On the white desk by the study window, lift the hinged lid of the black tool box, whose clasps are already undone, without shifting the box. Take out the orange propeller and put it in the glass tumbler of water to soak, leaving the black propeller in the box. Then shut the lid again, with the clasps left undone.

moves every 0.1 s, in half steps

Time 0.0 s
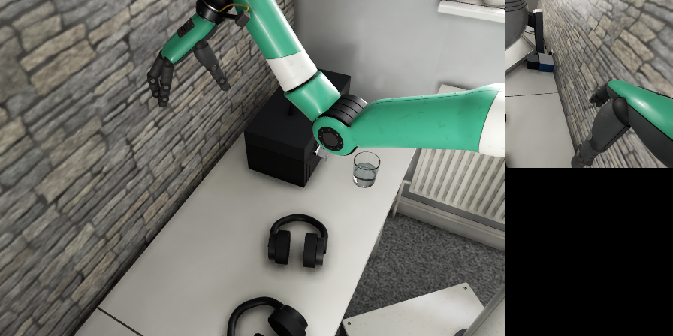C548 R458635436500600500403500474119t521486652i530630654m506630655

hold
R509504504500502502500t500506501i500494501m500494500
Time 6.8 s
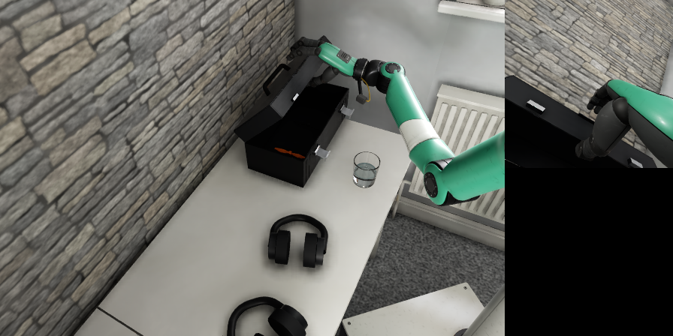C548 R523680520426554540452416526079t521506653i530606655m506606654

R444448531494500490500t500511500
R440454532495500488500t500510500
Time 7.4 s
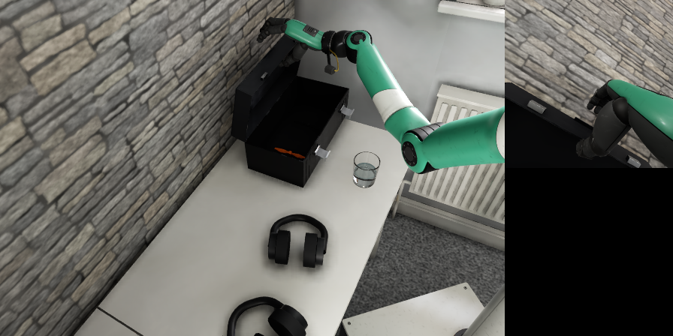C548 R502670531432564536444423531076t521509653i530606655m506606654

R457486524496500491500
R509490496498502493500
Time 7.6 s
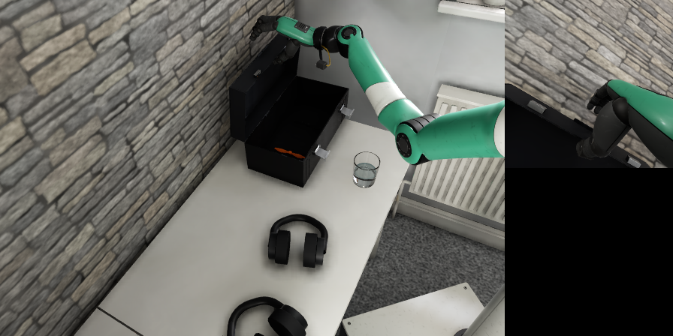C548 R498670533434567535441425532076t521509653i530606655m506606654

R560494466499504496500t501511500
R585504452494508492500
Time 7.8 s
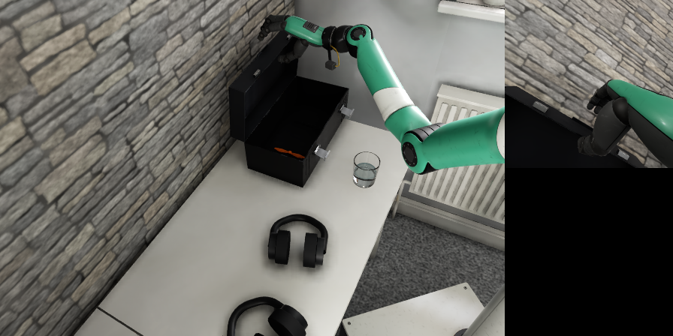C548 R507668528436567537441426533067t522518653i530606655m506606654

R583522451487514486500t500499501
R571534456479524478500t500493501
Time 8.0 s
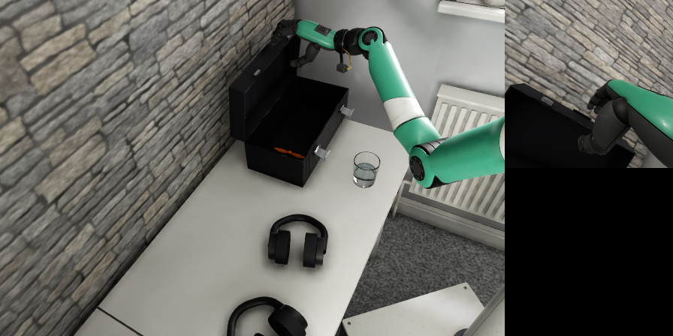C548 R516671523442573537440432541068t522518653i530606655m506606654

R561542462474532473500t499492500
R552548466471536470500t500494500
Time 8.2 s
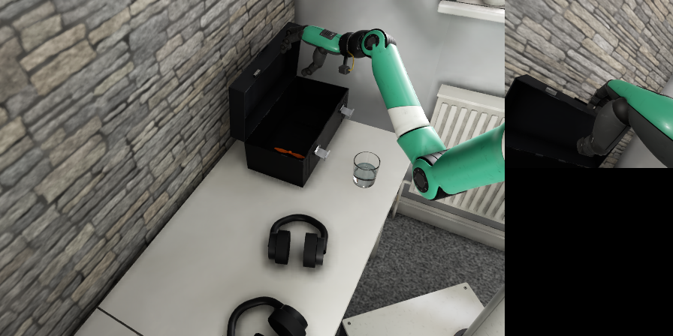C548 R522676520455582536440443556073t521512653i530606655m506606654

R551550470469538469500
R546546475471536470500
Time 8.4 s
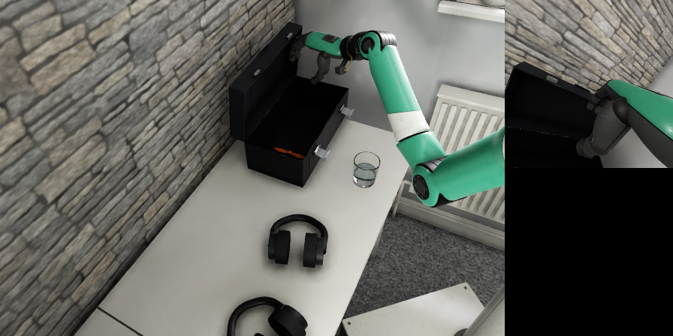C548 R528681516469590531443456570075t521511653i530606655m506606654

R539540477474530473500
R527528482482522481500
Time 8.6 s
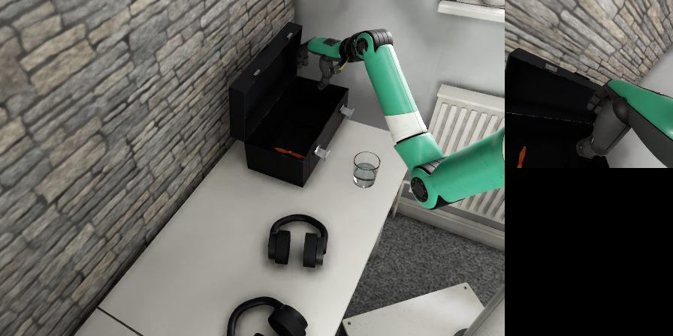C548 R533685514480594526447467579075t521510653i530606655m506606654

R517520490489514487500
hold
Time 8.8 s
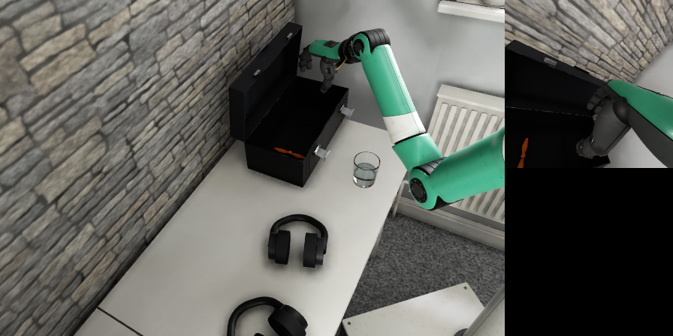C548 R534686513485596524450472582075t521510653i530606655m506606654

R502504499499502498500
hold
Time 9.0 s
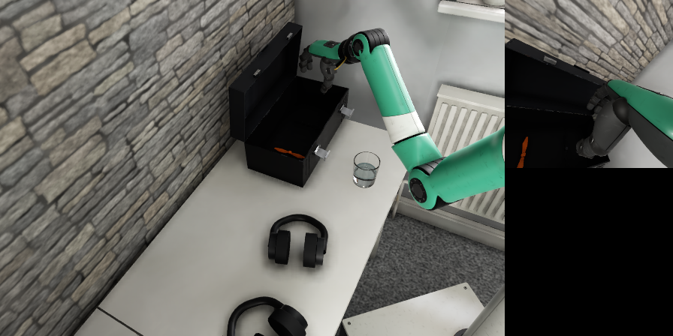C548 R535686513485596524450472582075t521510653i530606655m506606654

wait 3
Rt500499500i500501500m500499500
Rt500494501i498507501m500487497
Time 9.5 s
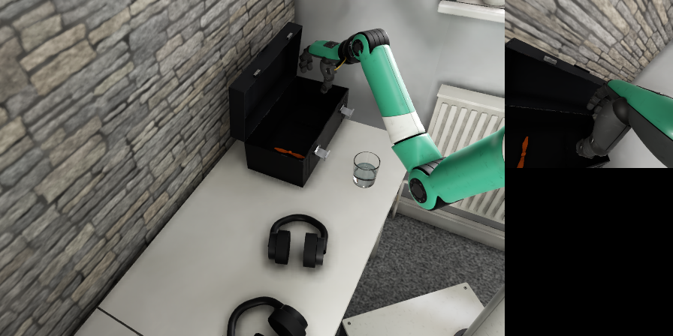C548 R535687513485596524450472582075t521510653i530606655m506606654

Rt500486500i495515500m501460475
Rt500481499i493516499m502453453
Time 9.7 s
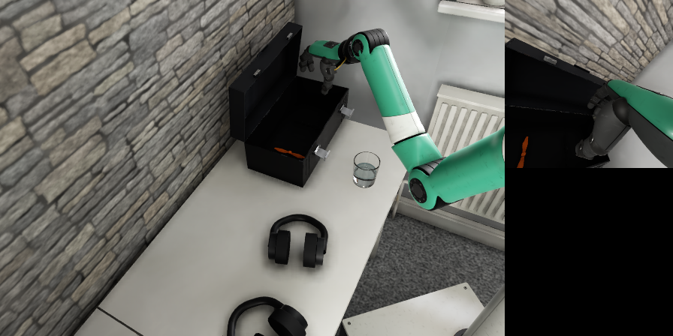C548 R535687513485596524450472582077t521504654i528614656m506588648

Rt500483498i494515497m502467447
Rt500489498i496510497m502487465
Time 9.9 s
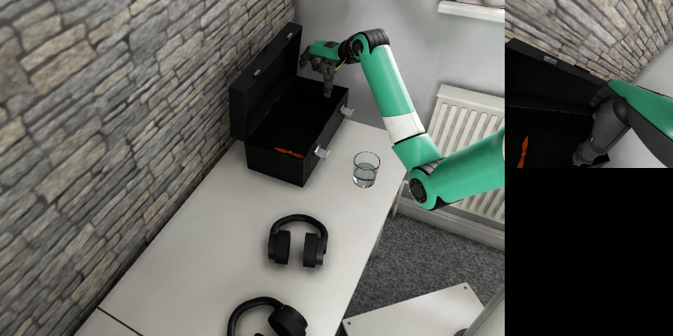C548 R535687513485596524450472582079t521491653i523624654m508557610

Rm501497485
Rm500499494
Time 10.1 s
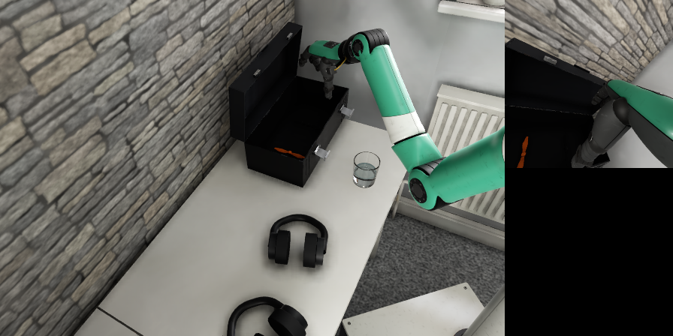C548 R535687513485596524450472582084t521487652i521629653m509554596

Rm500500497
hold
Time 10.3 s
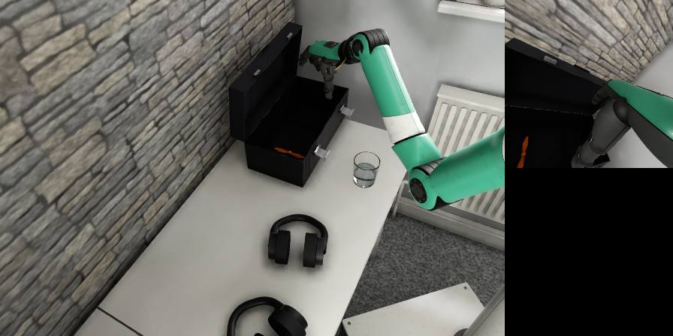C548 R535687513485596524450472582085t521487652i521630652m508554593

hold
R495512495498508500500t500508501i500490502
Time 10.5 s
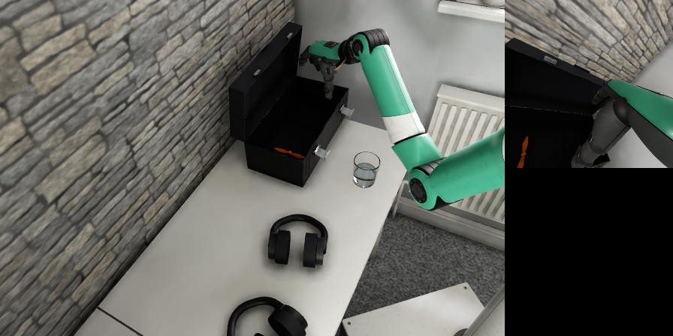C548 R535687513486596524451472582085t521487652i521629652m508555593

R488530489494516499500t500513501i500484502
R477556478490530499500t500516501i500482502
